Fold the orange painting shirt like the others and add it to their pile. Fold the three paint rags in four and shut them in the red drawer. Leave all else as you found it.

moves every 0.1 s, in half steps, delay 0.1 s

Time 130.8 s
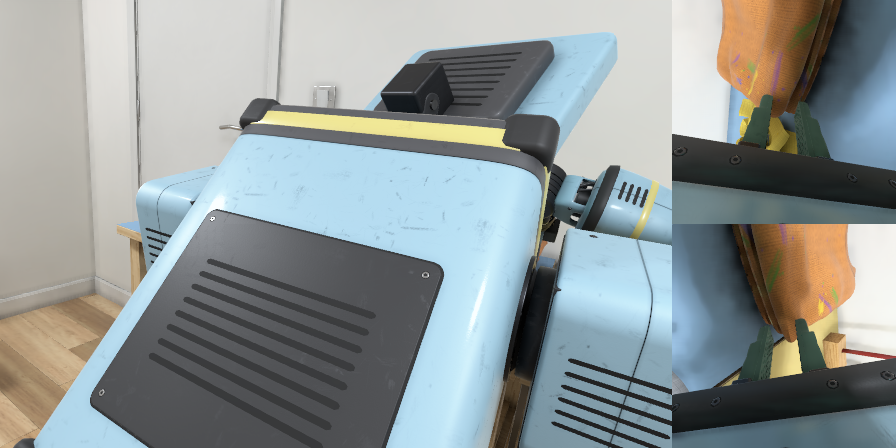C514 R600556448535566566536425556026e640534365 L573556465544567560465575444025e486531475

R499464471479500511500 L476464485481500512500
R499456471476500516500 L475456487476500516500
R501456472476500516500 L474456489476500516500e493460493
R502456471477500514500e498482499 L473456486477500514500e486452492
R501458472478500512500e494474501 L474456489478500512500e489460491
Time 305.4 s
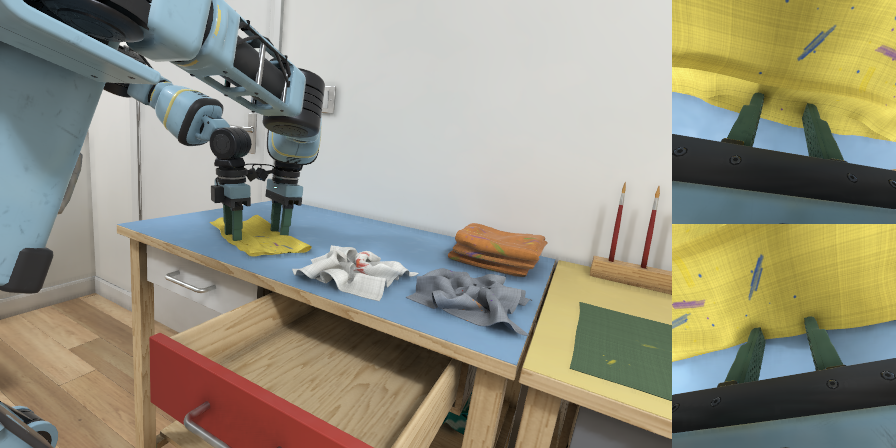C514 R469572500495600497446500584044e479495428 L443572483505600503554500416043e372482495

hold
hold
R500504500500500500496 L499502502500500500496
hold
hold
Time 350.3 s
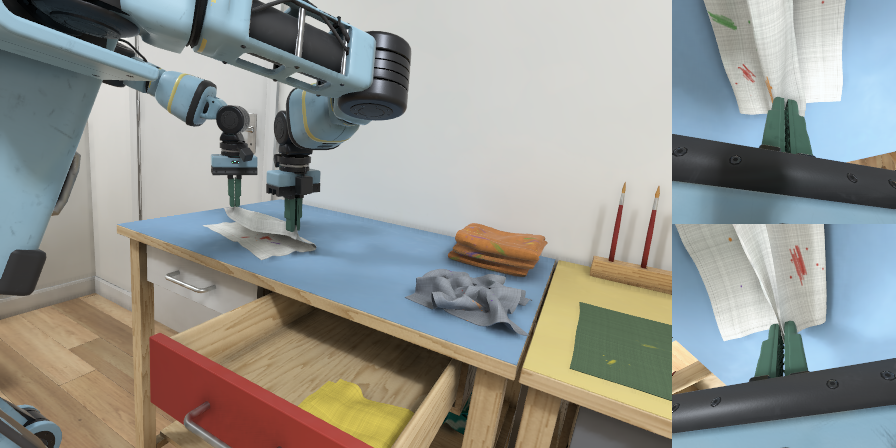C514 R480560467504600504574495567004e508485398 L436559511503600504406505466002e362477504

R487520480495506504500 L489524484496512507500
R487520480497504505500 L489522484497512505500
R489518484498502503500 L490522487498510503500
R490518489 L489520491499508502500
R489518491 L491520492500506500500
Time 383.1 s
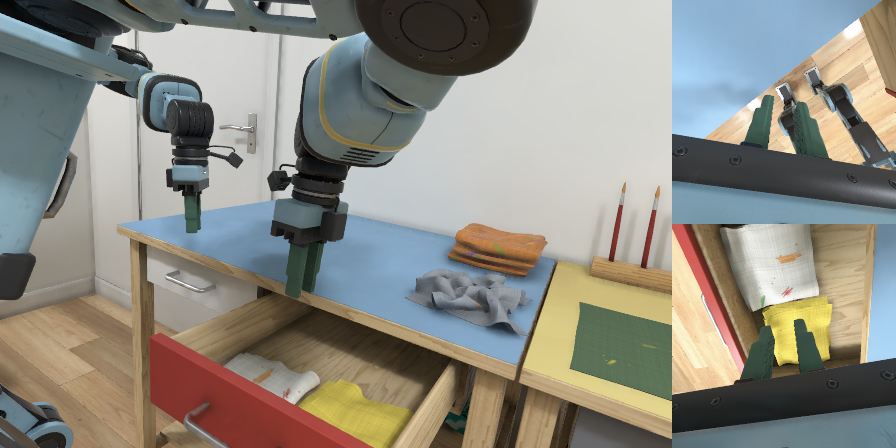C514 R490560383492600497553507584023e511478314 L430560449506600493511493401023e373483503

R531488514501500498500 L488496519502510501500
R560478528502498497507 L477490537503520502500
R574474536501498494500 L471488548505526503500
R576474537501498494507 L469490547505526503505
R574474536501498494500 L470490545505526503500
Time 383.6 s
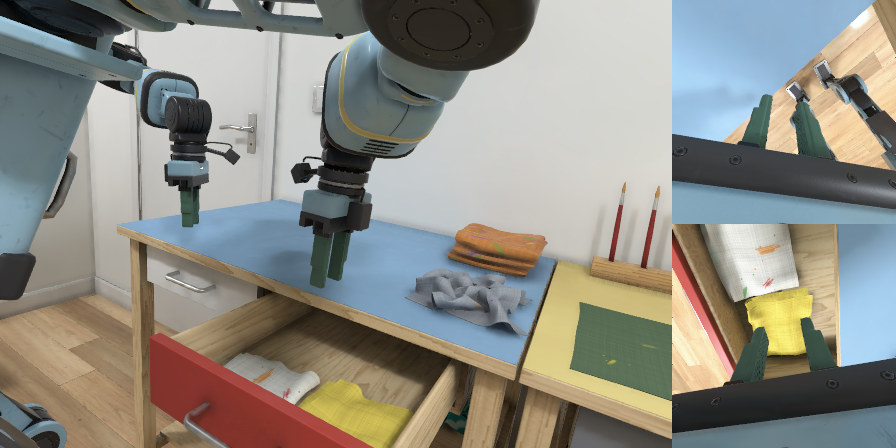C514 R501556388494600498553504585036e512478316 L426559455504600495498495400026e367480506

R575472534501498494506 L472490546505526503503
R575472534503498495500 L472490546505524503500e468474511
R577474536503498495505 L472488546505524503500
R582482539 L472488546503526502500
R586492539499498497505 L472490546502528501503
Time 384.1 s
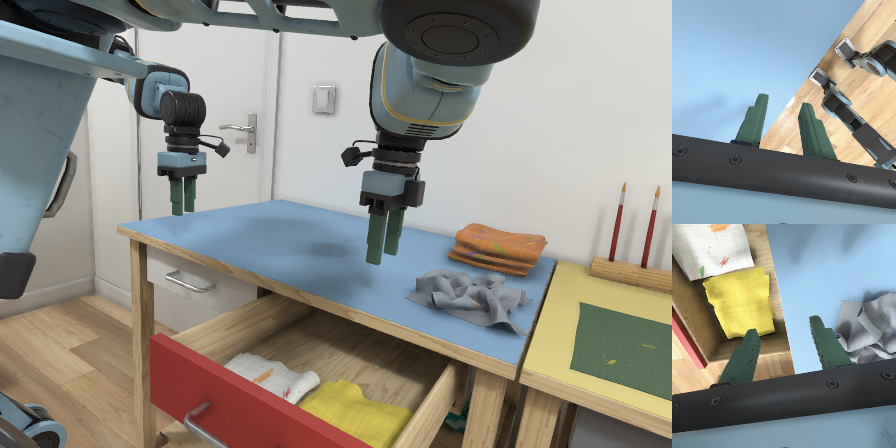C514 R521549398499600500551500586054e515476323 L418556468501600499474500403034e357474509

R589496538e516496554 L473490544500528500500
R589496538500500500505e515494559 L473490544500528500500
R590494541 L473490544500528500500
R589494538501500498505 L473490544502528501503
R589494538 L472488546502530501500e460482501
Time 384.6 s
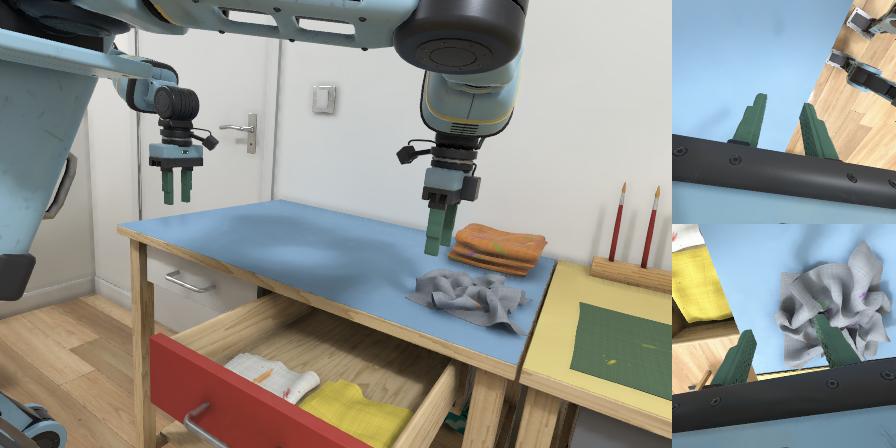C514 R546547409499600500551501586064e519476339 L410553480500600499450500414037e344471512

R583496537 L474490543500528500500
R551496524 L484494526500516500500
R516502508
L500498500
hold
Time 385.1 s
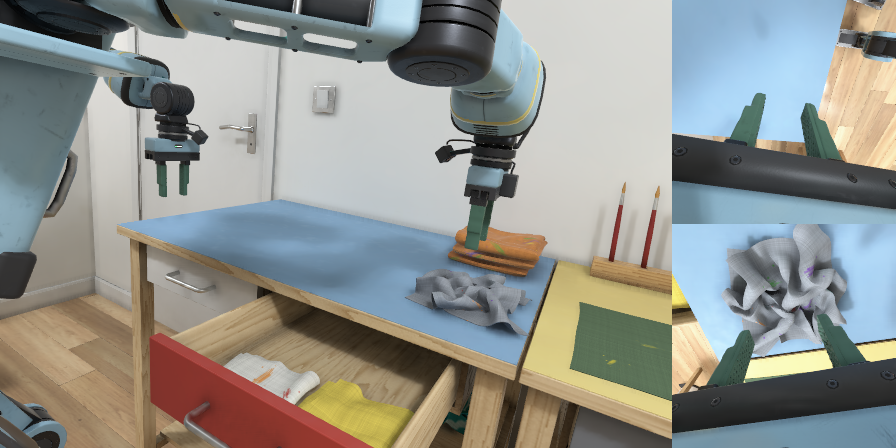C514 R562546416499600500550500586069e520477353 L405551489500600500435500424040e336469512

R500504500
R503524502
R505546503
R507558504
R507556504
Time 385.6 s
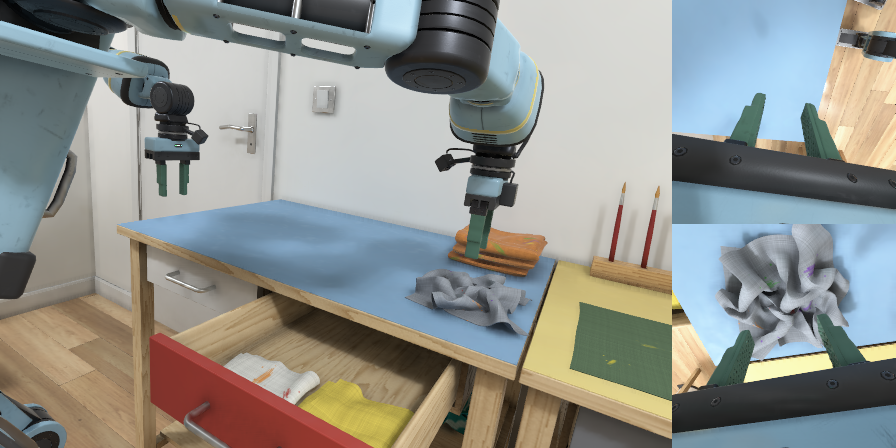C514 R563551416500600500550500586069e519479355 L405551489500600500435500424040e336469512

R502546504
R501534503
R502530501
R500530500
R500530500
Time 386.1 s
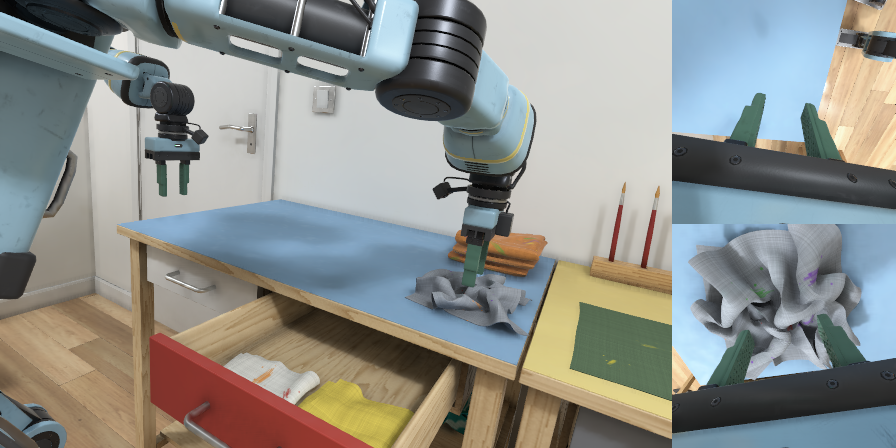C514 R564563417500600500551500586069e518485359 L405551489500600500435500424040e336468512

R500528500
R498524499
R500516500
R500514500e500500507
R500514500
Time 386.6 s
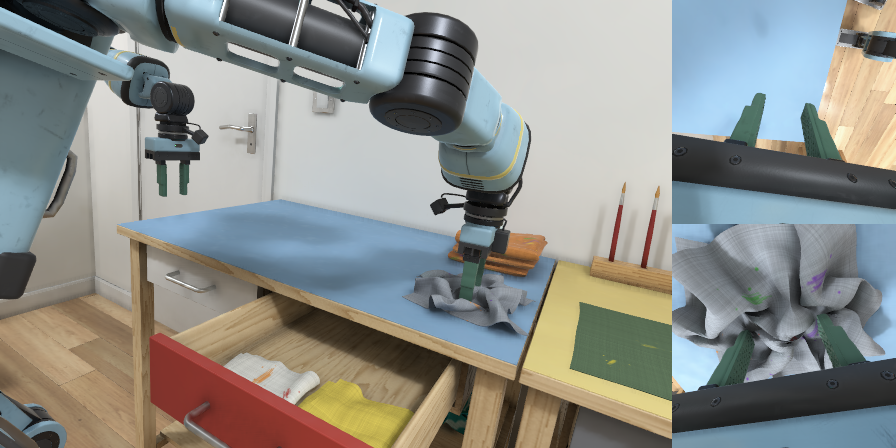C514 R564569417500600500551500586069e518489361 L405551489500600500435500424040e336468512

hold
hold
hold
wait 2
R493504503
R485506509
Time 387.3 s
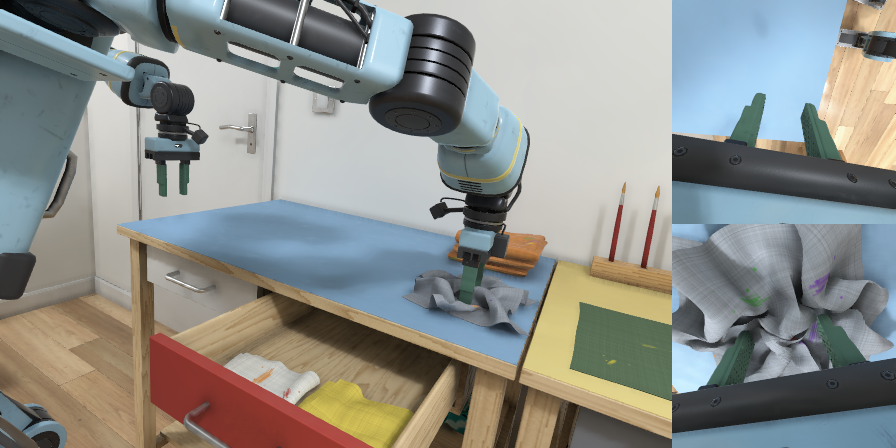C514 R564571417500600500551500586069e518489361 L405551489500600500435500424040e336469512

R468506518
R455506527
R451506531
R448506531
R449506530
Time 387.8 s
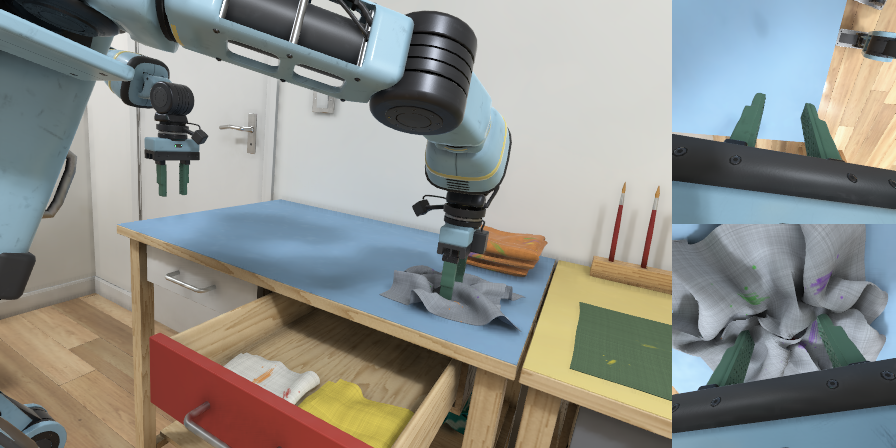C514 R555571422501600501551499586069e518488361 L405551488500600500435500424040e336469512

R449506530
R448506531e499496513
R448506531e499494516
R449506530
R447506529
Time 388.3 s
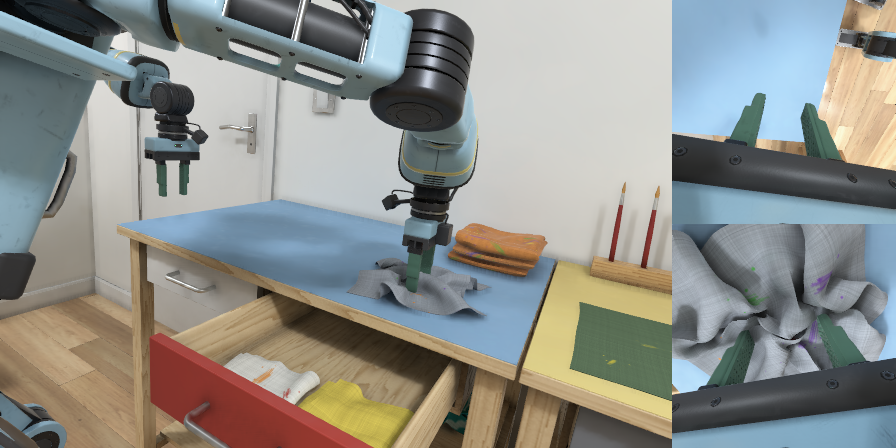C514 R542571430501600501551499586069e518487363 L405551488500600500435500424040e336469512

R446506530
R448506531
R448506531
R450506528
R456506525
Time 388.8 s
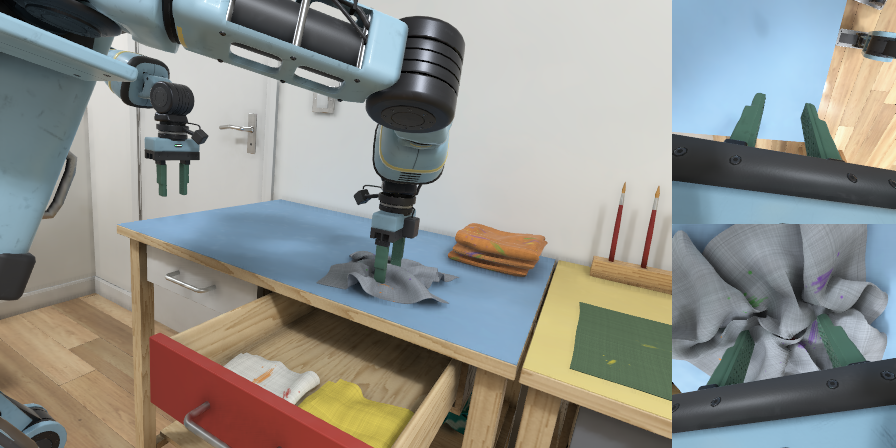C514 R528571438500600501551499586069e517488368 L405551488500600500435500424040e336469512

R464506520
R479506511
hold
hold
R487504510499494502500e498496515
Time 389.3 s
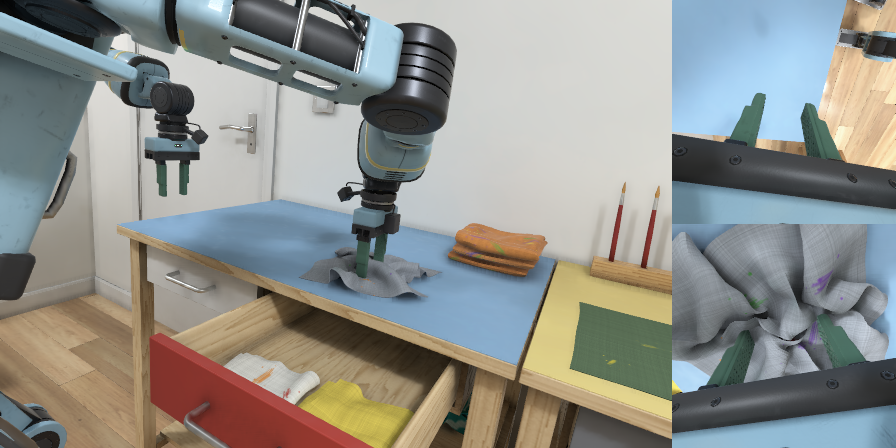C514 R521571442500600501551499586069e516489371 L405551488500600500435500424040e336469512

R476504523499488502500
R466504533500478500500
R457504539500470500500
R455504543500466500500
R455504543500464500500
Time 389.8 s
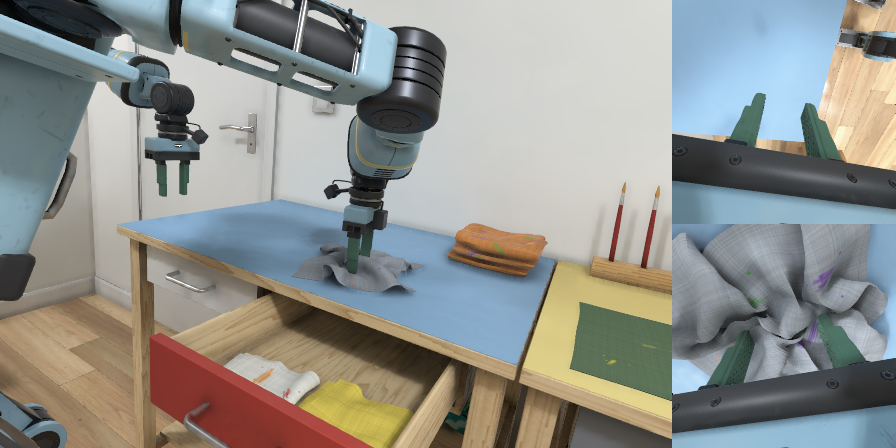C514 R515571449500600501537499593069e514489377 L405551489500600500435500424040e336469512

R454504544500464500500
R454504544500466500500e478502547
R455504543500466500500e478500547
R454504544500466500500
R455504543500466500500
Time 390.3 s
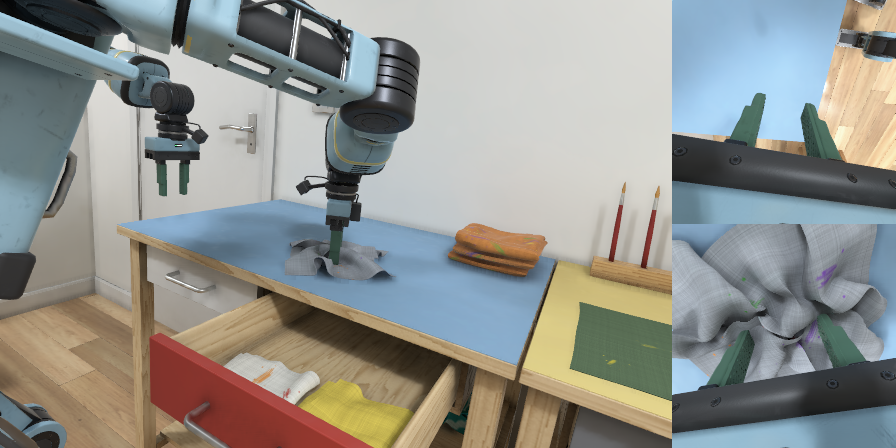C514 R503571460500600501505499600069e509490389 L405551489500600500435500424040e336469512

R453504542500466500500
R452504541500466500500
R450504540500466500500
R451504538500468500500
R452504536500468500500e468500541
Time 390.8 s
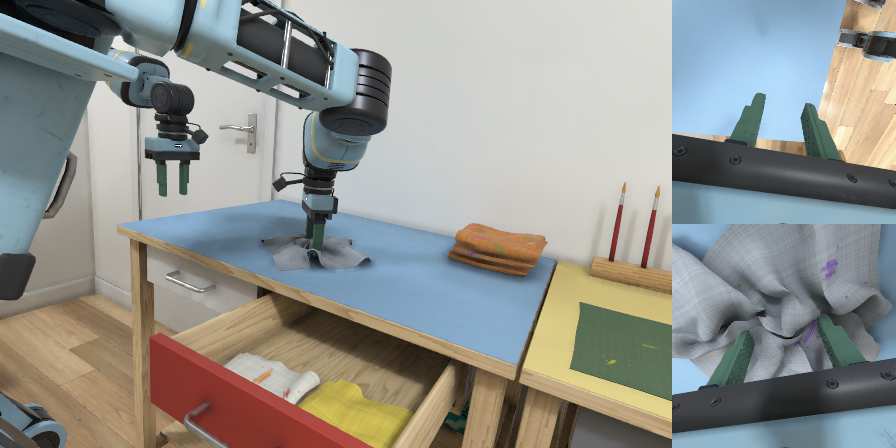C514 R490571472500600500474500597069e502491400 L405551488500600500435500424040e336469512

R452504536500466500500
R451504538500466500500
R451504538500468500500
R451504538500468500500
R451504538500468500500
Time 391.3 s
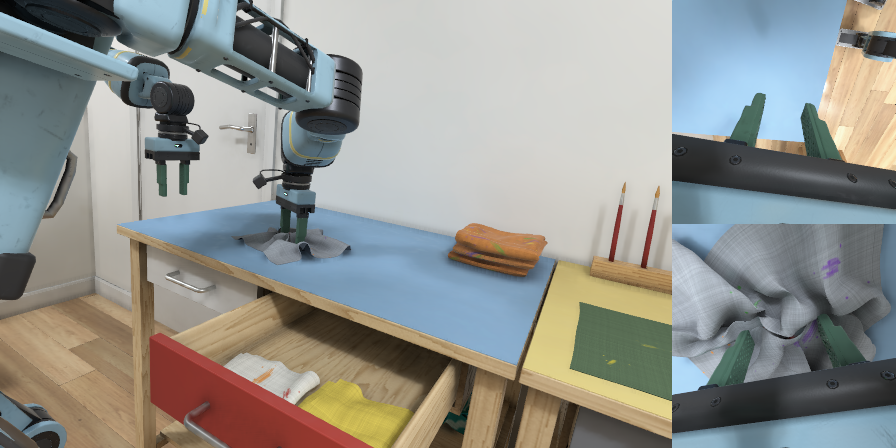C514 R477571481499600500446500584069e492492410 L405551488500600500435500424040e336469512

R452504536500468500500
R463504529500476500500
R473504521500484500500
R487504510501490498500
R495504504
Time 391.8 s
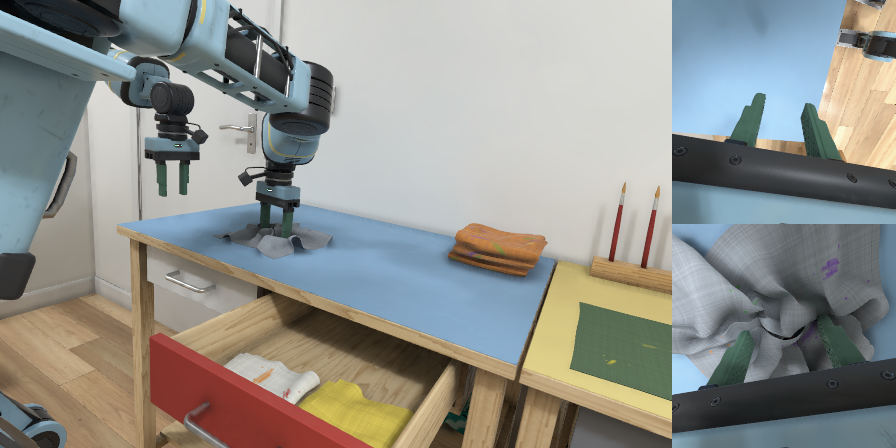C514 R467571490499600500427500569069e482494418 L405551488500600500435500424040e336469512

R497504501500500500500
R498504499
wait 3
R500502500
R500488500
R500470500e509476501
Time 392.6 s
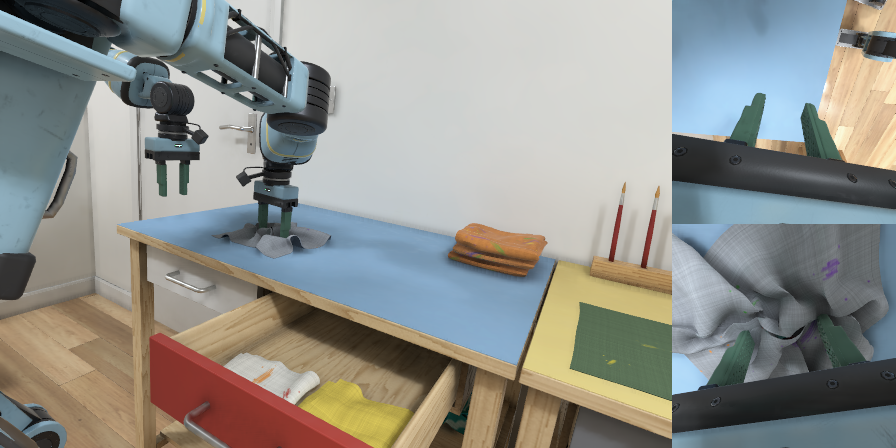C514 R466571490500600500426500567069e482494418 L405551488500600500435500424040e336469512

R500460500
R501460498
R502462492500508500500 L507502500
R506460487500516500500 L513500501
R505460484500518500500 L516500501
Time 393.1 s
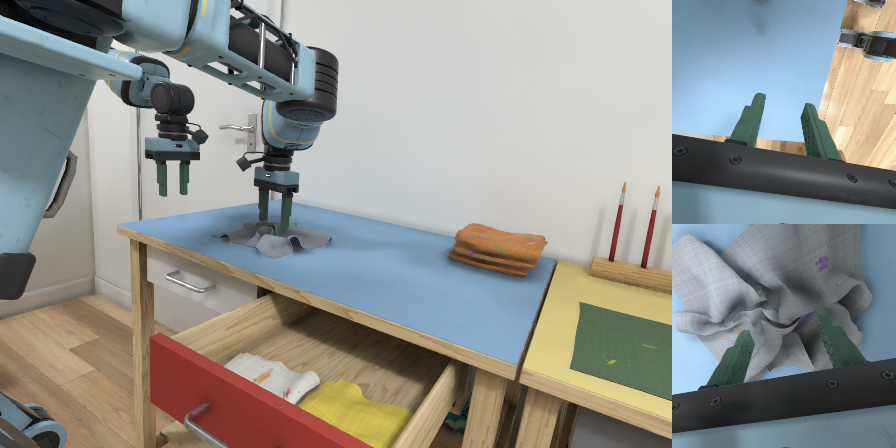C514 R466562490500600500428500569069e485488417 L406551489500600500435500424040e337469512

R505462484500520500497 L516500501
R504478482499526502500 L517502499
R506494478499530502500 L517506499500498500500
R507502476498532499500e518494485 L520506498
R506502475498534499494e518492485 L520506498500498500500
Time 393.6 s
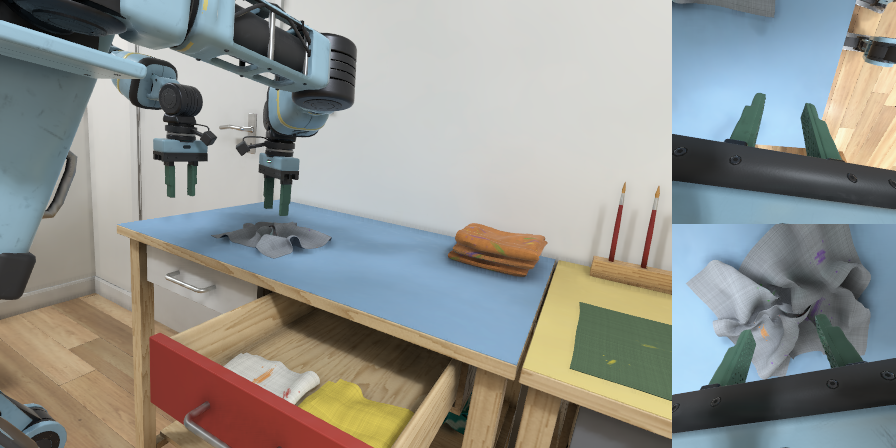C514 R468554485499600500445499584066e492484413 L410551489500600500435500424040e341469512

R506502475500534500500e518496483 L518506497
R505502477500534500497e517498480 L517506496500498500500
R506502478500534500500 L517506499500496500500
R506504475500534500500 L517508499
R507500476500534500500 L519504500
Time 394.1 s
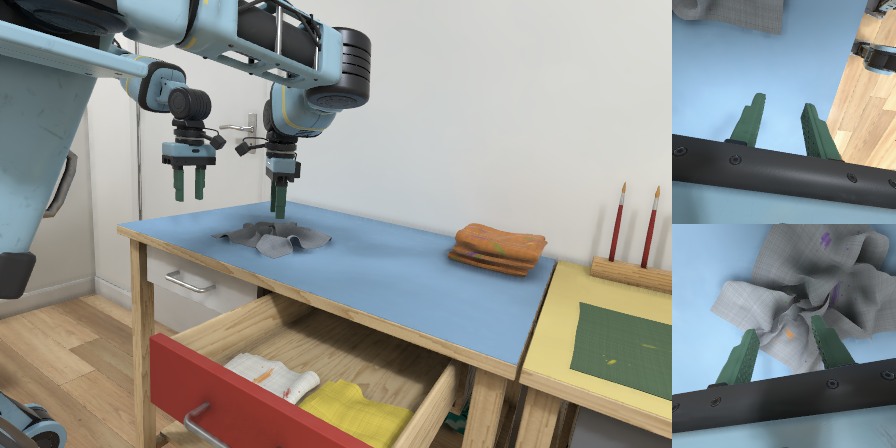C514 R469555478500600500475500597057e496483408 L415553488500600500437500422040e347471511

R506500475499534502494 L518504497500498500500
R506502475499534502500 L518506497
R507502476500534500497 L517506499500498500500
R506502478500534500500 L518506497500498500500
R505502477500534500497e515494483 L518506497501496498500
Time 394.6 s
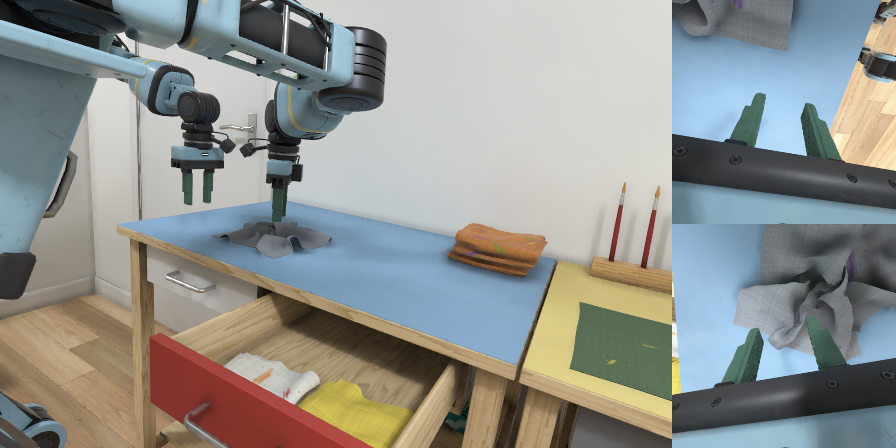C514 R471555472500600500508500600048e501483403 L420554488500600500438500421040e352472510

R506502475500534500500 L517506499e519500495
R507502476500532500500 L519506500500498500500
R504510479500528500500 L527512498500496500500
R503524480498522499496 L532524494
R503526480498520499500 L535526493500496500500
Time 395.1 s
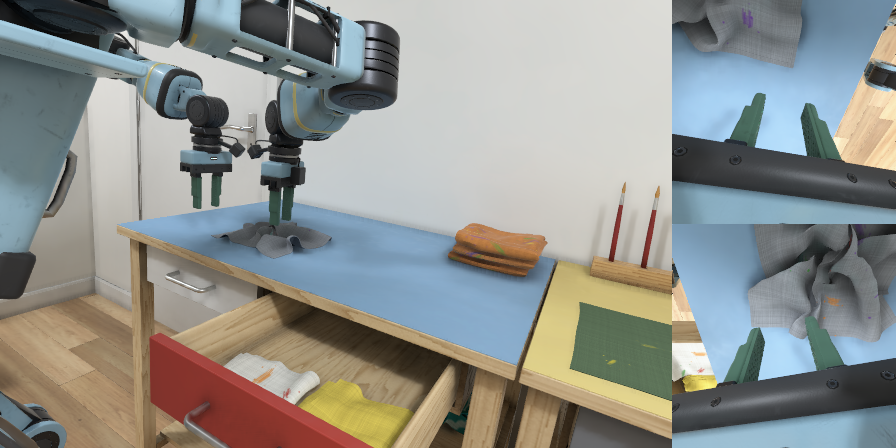C514 R473556465500600501537499593045e505483398 L426557487500600500441500419040e358473509

R502526482499520502500 L535524493500496500500
R502526482502518501500 L535524493500496500500
R502524482500518500500 L534524495500496500500
R500514488 L521514496
R499504497500504500500 L506504499501498498500
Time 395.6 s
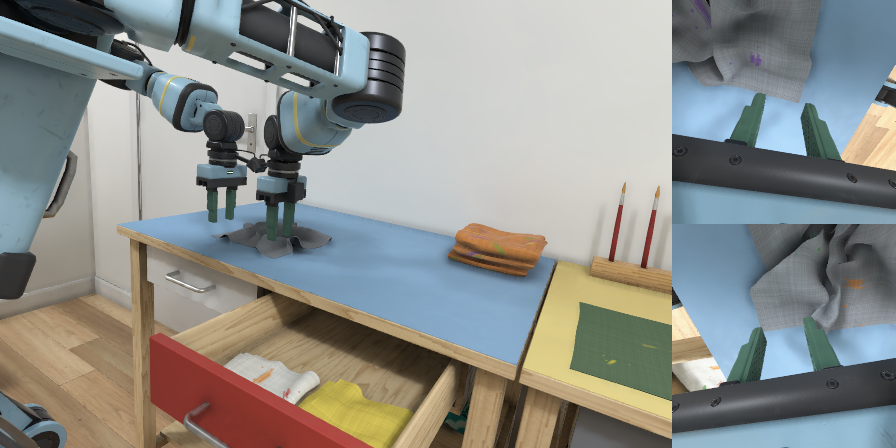C514 R473563460500600500554500584041e506487394 L435564485499600500444500417040e367479506

L500500500
hold
hold
R498512499 L502512501500502500500
R494528499 L502528504500504500500
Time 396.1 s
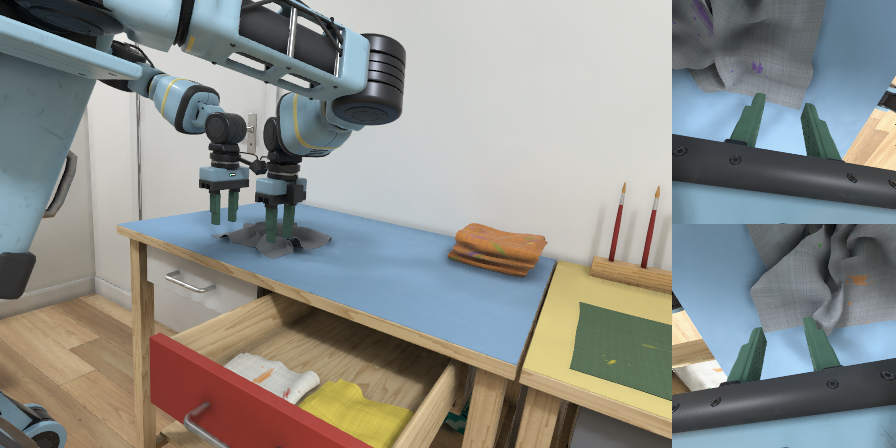C514 R473564460500600500555500583041e506487394 L436564485500600500445500417040e368479505

R492532498 L501532503
R496524500 L500524500
R500520500 L500520500e507506497
R500518500 L500520500
R500512500 L500514500
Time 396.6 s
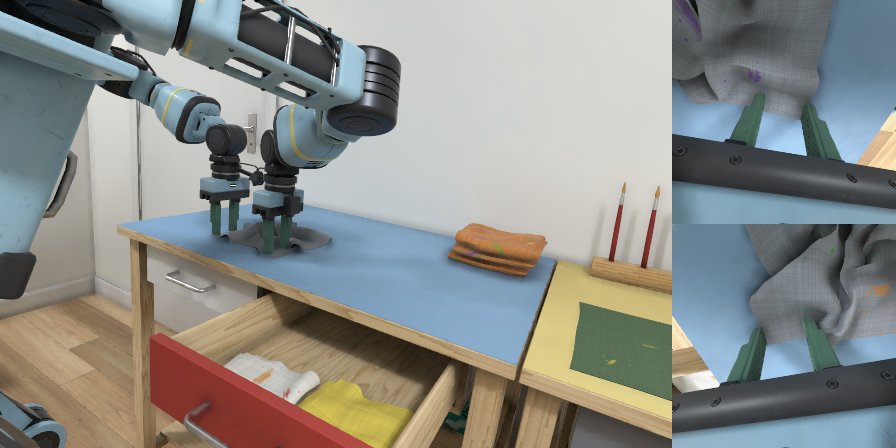C514 R472571460500600500555500583041e505491395 L437571485500600500443500418040e369483504

R500506500500500500497
hold
R500506500500500500496
hold
R501506498500500500503
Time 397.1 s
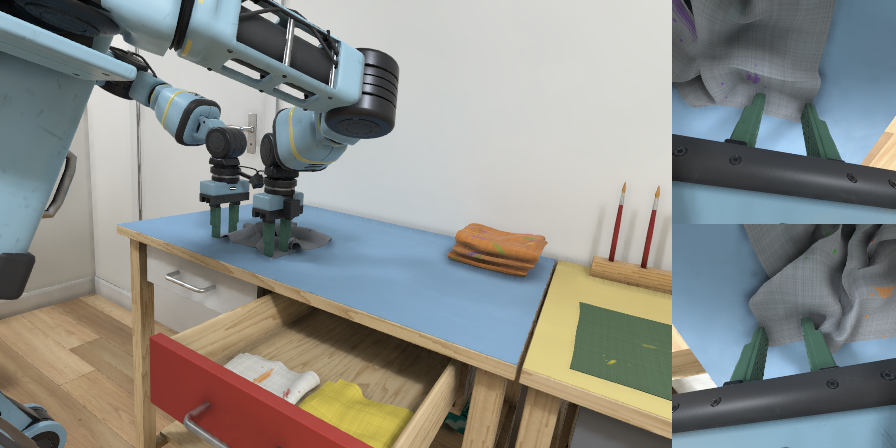C514 R472572460500600500555500583037e505492395 L437572485500600500443500418040e369484504

hold
hold
R501506498500500500492 L500506500500500500490
R499506497500500500490 L498506499
L497506498500500500492
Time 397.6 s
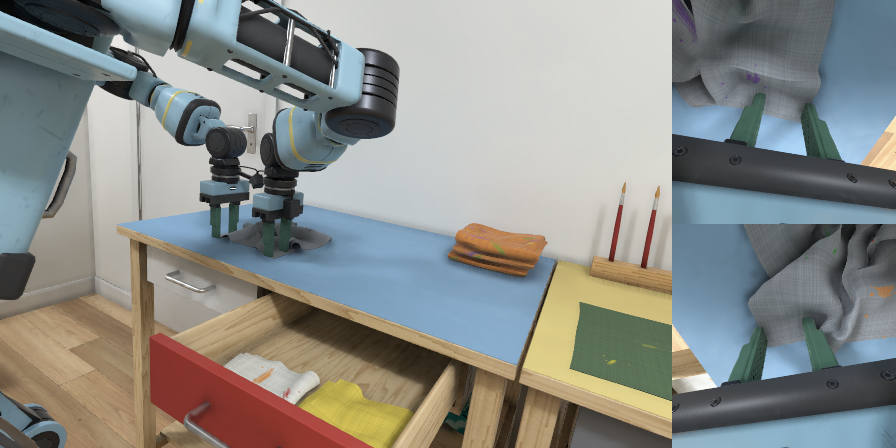C514 R472572460500600501555499583039e505492395 L437572485500600500443500418035e369484504

R499506497500500500490 L497506498500500500490
R498506496500500500490 L497506498500500500496
R500506496500500500497 L497506498500500500497
R499506494
R498506496499500502495 L498506496499500502490
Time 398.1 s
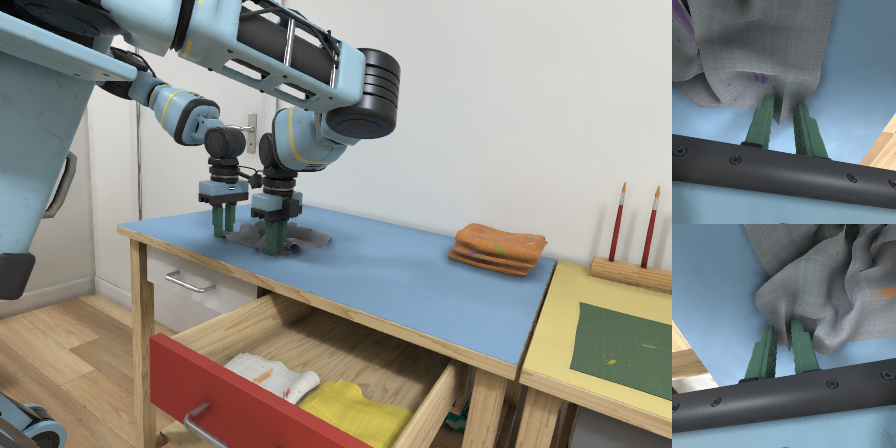C514 R472572459500600501555499583017e505492394 L436572485501600500443501418020e369484504

R498506496 L497506498
R499506497500500500494 L497506498500500500495
R499506494498500499494 L496506495500500500495
R497506493 L494506494
hold
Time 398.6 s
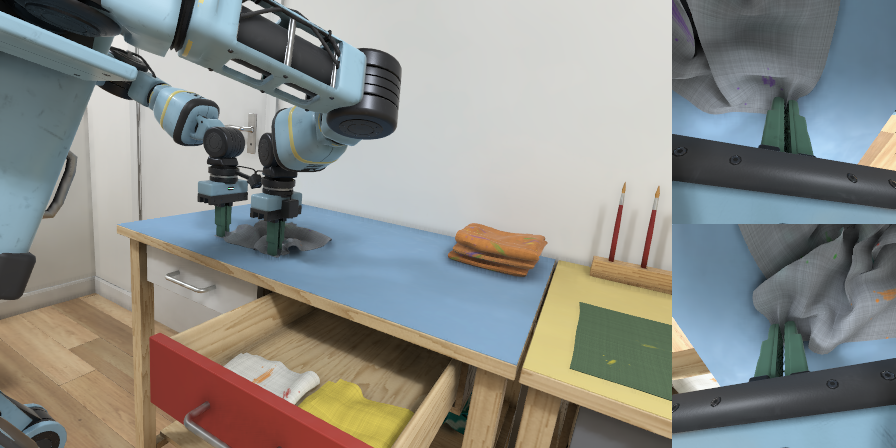C514 R471572458500600501555499583004e505492394 L436572484501600500443501418003e369483505

hold
hold
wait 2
R499498497e503492499 L498498499
R499490497e504488500 L497490501
R503482499500500500495e504488498 L499484502
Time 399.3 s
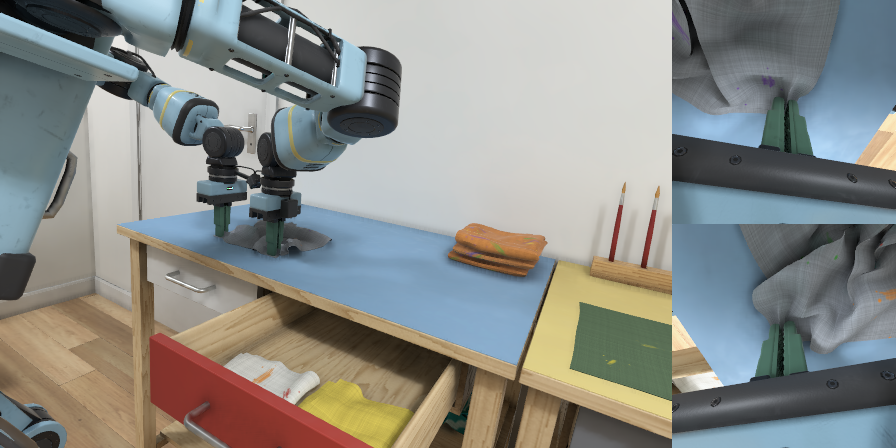C514 R471571458500600500555500583003e506491394 L435572484500600500443500418003e369483505

R503478499e504488498 L499478502
R503468502500502500500e505482496 L499466506500502500500
R503460502500504500500e507478497 L494458510500504500500
R505450503500506500500 L493450515500504500500
R503452499500506500500 L493452515499504502500
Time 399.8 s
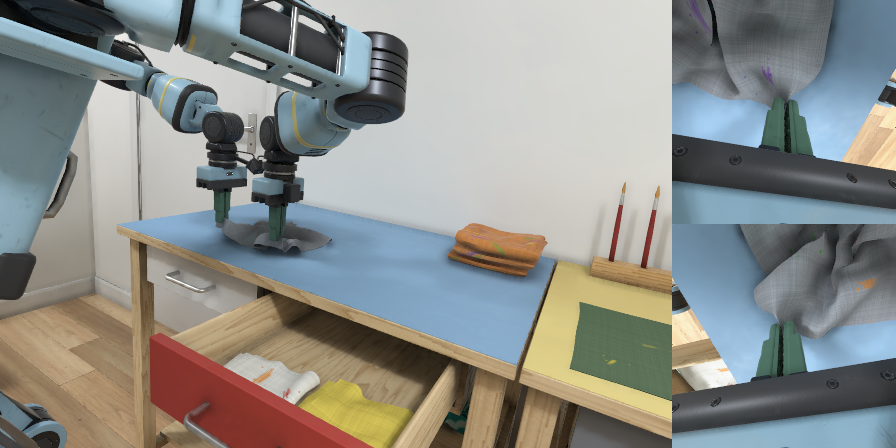C514 R472562458500600500557500582002e507487394 L435563486500600500442501419003e366478506

R503450502500506500500 L496450514500506500500
R503452502500506500500 L494450513500506500500e485468505
R502448501500506500500 L492448516500504500500e482464506
R500444500500506500500 L491444518500506500500
R499446497498506499500 L490446520499506502500
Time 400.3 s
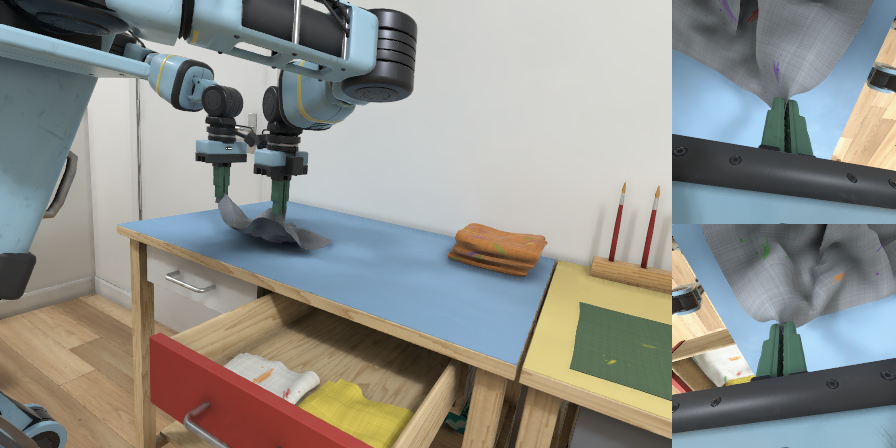C514 R472548459500600501561499579002e509480392 L433548490500600500438501422003e362470508

R498444499500506500500 L493442519500506500500
R498446499500506500500e501468498 L491444518500506500500
R498444499500506500500e501466498 L491444518
R498444499500506500500e500468500 L493444519500504500500
R498444499499506502500 L490446517499506502500
